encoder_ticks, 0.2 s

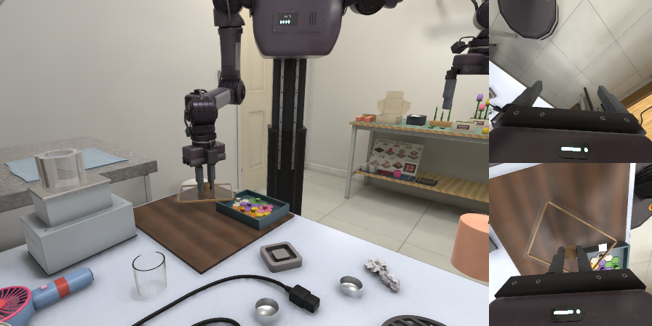R joints -10 -1 14 98 -35 -87 -21, 383 -266 79, 0 0 -100, -68 73 0, 23. L joints -14 105 -3 116 -68 6 118, 361 423 305, 0 0 -100, 0 100 0, 110. Torso joints 873. Base. Camera 1109 -116 370, -96 -5 -29, -5 100 0
1932,2038,2209,3158,1644,1059,1804,23,1889,3240,2016,3367,1270,2112,3396,110,873,0,0,2048

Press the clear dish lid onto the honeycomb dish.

1927,2052,2089,3163,1783,1056,1985,0,1888,3240,2017,3367,1270,2112,3396,110,873,0,0,2048
